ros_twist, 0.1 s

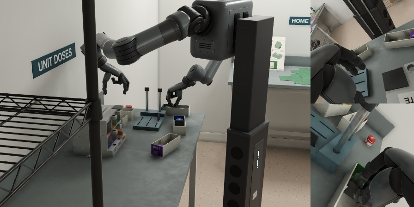R 389 -143 58, 7 5 -100, 90 42 8, 2, tips 17 37 123, 24 56 124, 6 56 124, -13 42 56. L 426 284 230, -1 -1 -100, 73 68 -1, 72, tips 17 -2 124, 28 -90 124, 6 -92 125, -13 -41 67. Base. Camera -804 1635 771, 57 -76 -31, -80 -60 0

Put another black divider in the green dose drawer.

right_twist: {linear: {x: -0.003, y: 0.000, z: 0.047}, angular: {x: 0.00, y: 0.00, z: 0.00}}
right_gripper: {position: 0.009}
right_thumb: {thumb_x: 0.001, thumb_y: -0.023, thumb_z: 0.000}
right_index: {index_x: 0.006, index_y: 0.023, index_z: -0.001}
right_middle: {middle_x: 0.000, middle_y: 0.028, middle_z: -0.001}
right_ring: {ring_x: -0.001, ring_y: -0.001, ring_z: 0.013}
left_twist: {linear: {x: 0.154, y: -0.097, z: -0.015}, angular: {x: -0.02, y: -0.03, z: 0.67}}
left_gripper: {position: 0.070}
left_thumb: {thumb_x: 0.001, thumb_y: 0.033, thumb_z: -0.005}
left_index: {index_x: -0.001, index_y: -0.021, index_z: -0.004}
left_middle: {middle_x: 0.000, middle_y: -0.015, middle_z: 0.000}
left_ring: {ring_x: 0.000, ring_y: 0.010, ring_z: 0.009}
cmd_vel: {linear: {x: 0.000, y: 0.000}, angular: {z: 0.00}}
